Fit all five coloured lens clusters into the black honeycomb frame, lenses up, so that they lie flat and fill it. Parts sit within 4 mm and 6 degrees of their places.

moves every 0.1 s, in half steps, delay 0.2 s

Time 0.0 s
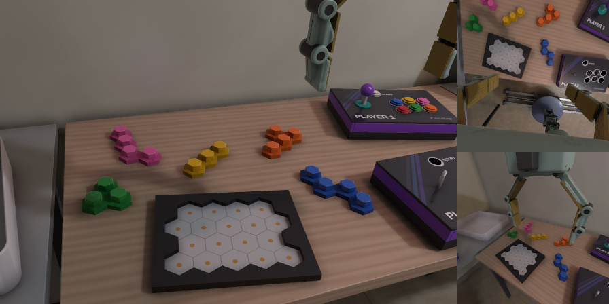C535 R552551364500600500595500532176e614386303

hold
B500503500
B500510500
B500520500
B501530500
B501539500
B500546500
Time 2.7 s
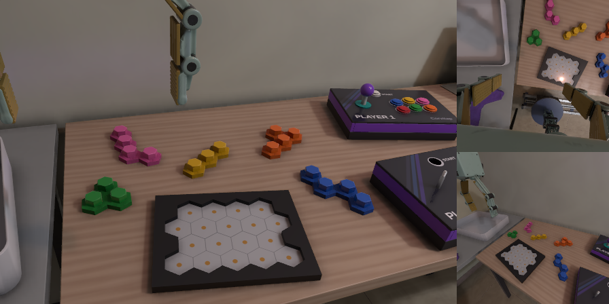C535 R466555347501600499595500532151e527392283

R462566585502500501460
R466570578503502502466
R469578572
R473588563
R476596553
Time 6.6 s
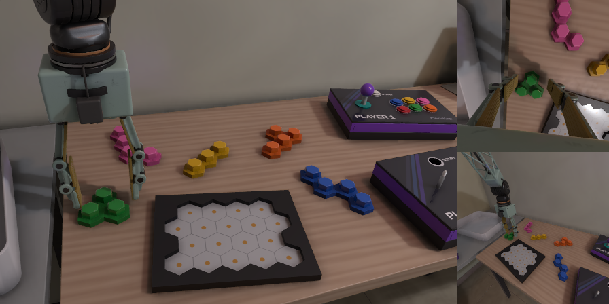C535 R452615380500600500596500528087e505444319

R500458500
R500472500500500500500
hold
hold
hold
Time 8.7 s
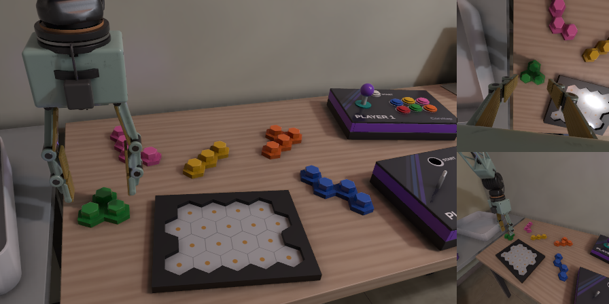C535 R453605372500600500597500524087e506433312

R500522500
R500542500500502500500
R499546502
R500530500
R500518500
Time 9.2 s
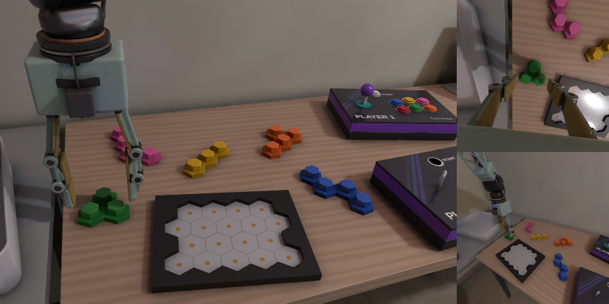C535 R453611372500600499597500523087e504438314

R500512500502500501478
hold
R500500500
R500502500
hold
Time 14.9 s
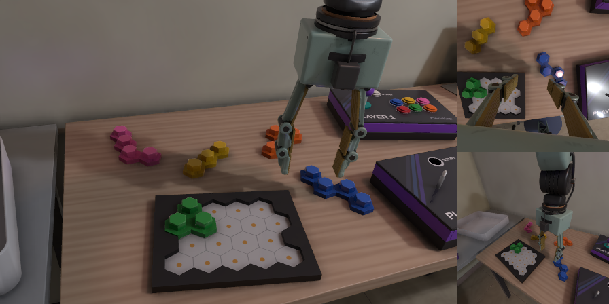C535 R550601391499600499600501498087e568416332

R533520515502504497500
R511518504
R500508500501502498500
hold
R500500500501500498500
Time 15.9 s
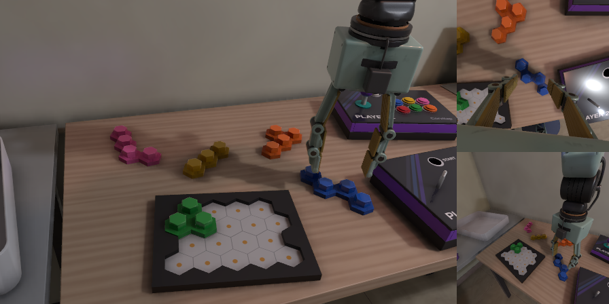C535 R561606396500600500600500494087e573421337

R501532498
R500516500
R500510500500500500478
R500504500
R500504500
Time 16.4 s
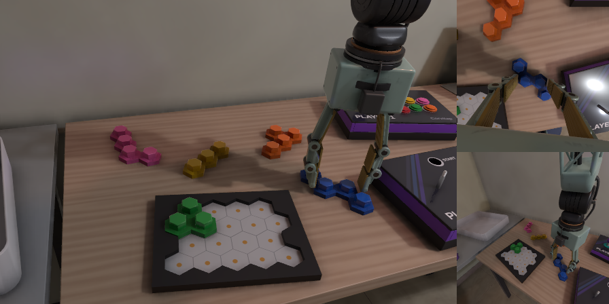C535 R561615395500600500600500493087e572426341

hold
hold
hold
R500472500
R495446497500498500493
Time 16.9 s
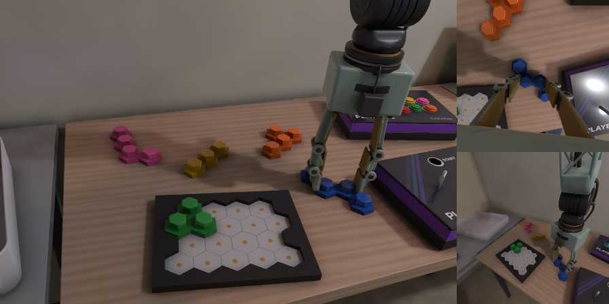C535 R561616395500600500600500493070e572427341

R472436484500486500504
R446448469500470500500
R427468455498456499500
R418486450498448499500
R414502450498444499500
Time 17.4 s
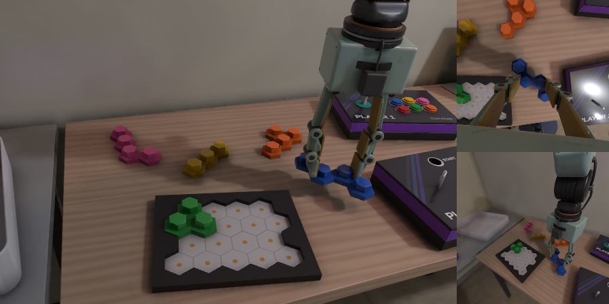C535 R553603390500600501600500509070e566416331

R415502448499444502500
R415498448498444503500
R415500448496444502500
R415500448496444502500
R416502449499444502500
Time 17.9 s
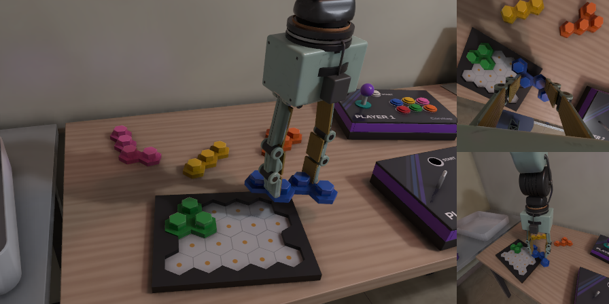C535 R530602376501600501581499559070e549413323

R416506449499444502500
R422516452498448503500
R447530467496466502500
R474538485498486503500
R493530496
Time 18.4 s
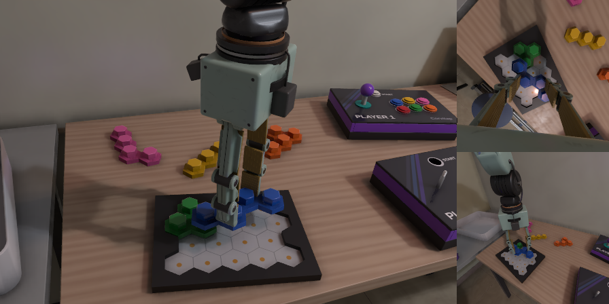C535 R507605363501600501541499591070e533415316

R501518498
R502506501
R500502500500500500500
R500500500
hold
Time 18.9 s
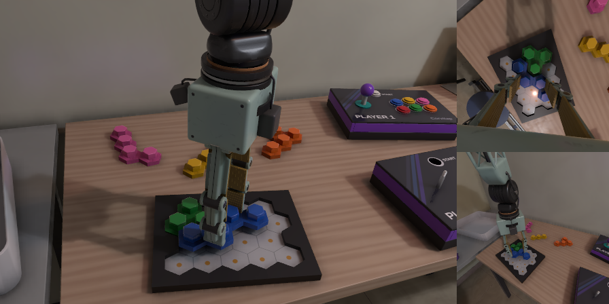C535 R505610362499600500539500592070e532419319

hold
R502500501
R502502501
R500508500
R500510500
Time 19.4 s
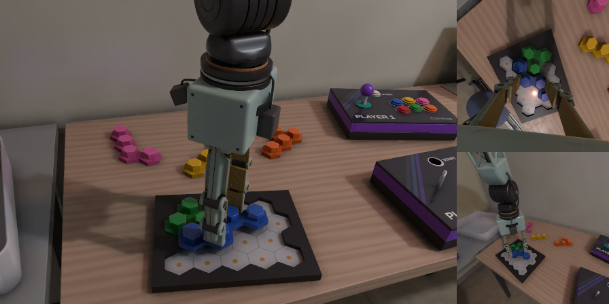C535 R506611362500600500538500592070e532419319

R500512500
R500510500
R500510500
hold
hold
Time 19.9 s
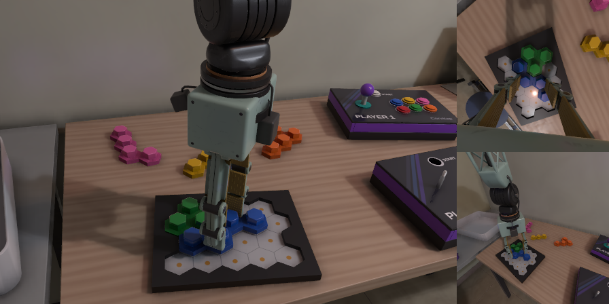C535 R506613362500600500538500592070e531421320

hold
R500500500500500500510
hold
hold
hold
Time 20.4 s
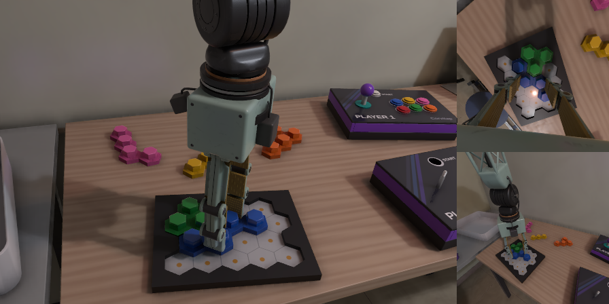C535 R506614362500600500538500592070e531421320

hold
hold
R500474500
R500448504
R496440527500504500500
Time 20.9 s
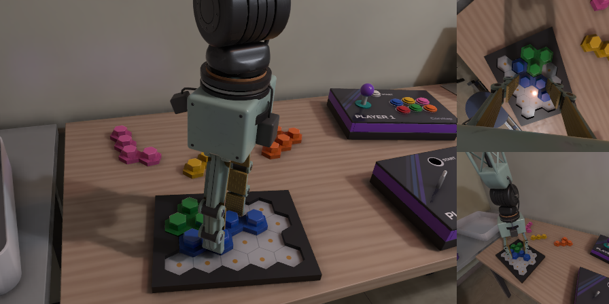C535 R506612362500600500538500592080e531420319

R489452558500506500540
R486474580498508499540
R484490590498508499540
R482502594500510500539
R482502594502510501500
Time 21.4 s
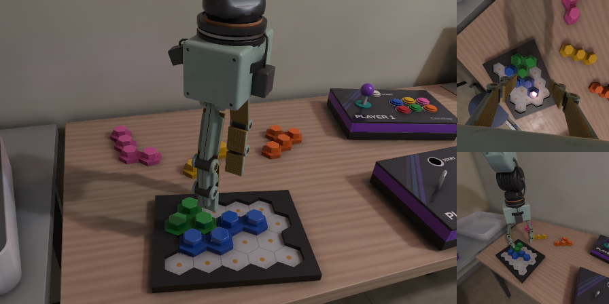C535 R503601378500600499543501590106e535418321

R482500594503510502500
R484504595504510500500
R485506593504510500500
R484506590504510500500
R488518576503510502500
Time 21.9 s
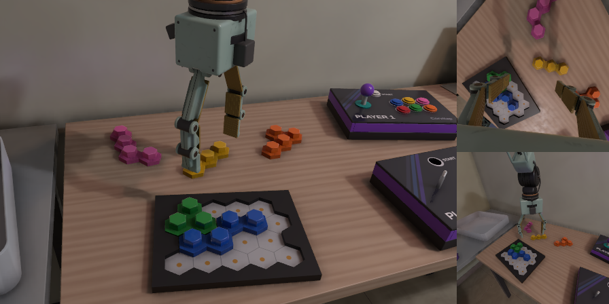C535 R498601403501600498552501585131e536432331

R490528557503510502500
R494528534
R497522512506504501500
hold
R500504500
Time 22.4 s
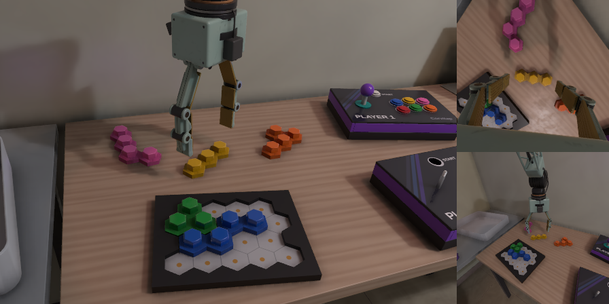C535 R496606416500600498558501582131e535443338

hold
R501502498500500500500
hold
R500504500
R502522501
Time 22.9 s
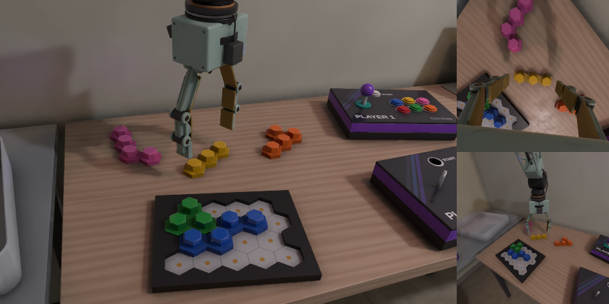C535 R496607416500600500558500581131e535443338

R503542499500502500500
R503546499
R500532500
R500518500
R500510500500500500478
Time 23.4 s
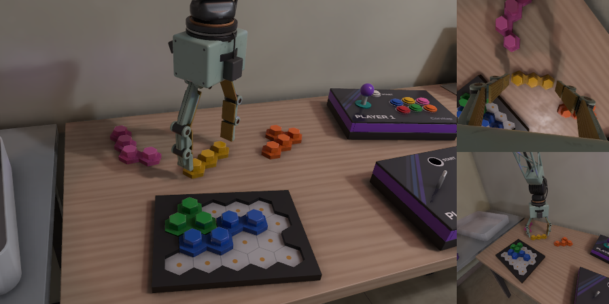C535 R496615416500600500559500581131e534448340

R500502500
R499502502
hold
R500502500
hold
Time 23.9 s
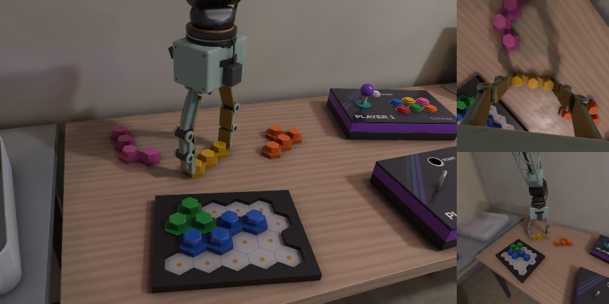C535 R496617416500600499559500581114e534449341

R500502500502500501493
R500502500502500501504
hold
hold
hold
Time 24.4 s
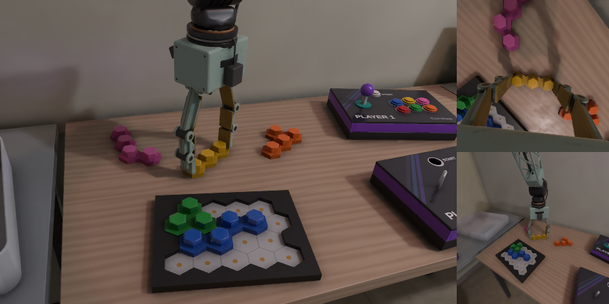C535 R496617416500600500559500581114e534449341

hold
R500476500
R501448494501502498500
R511432469498514499500
R522444446498530499500
R531466423498544499500
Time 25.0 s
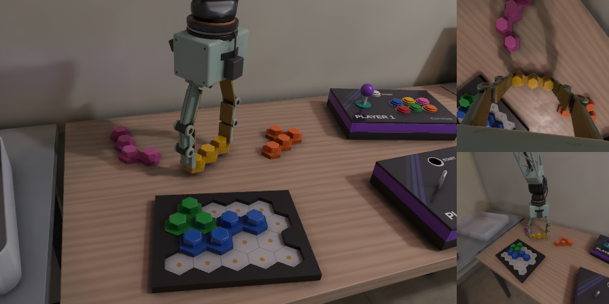C535 R497609414500600501561500580114e535441337

R535484412498552499500
R537498408496556500500
R538500407494558499500
R536508407494558499500
R533516415495552497500
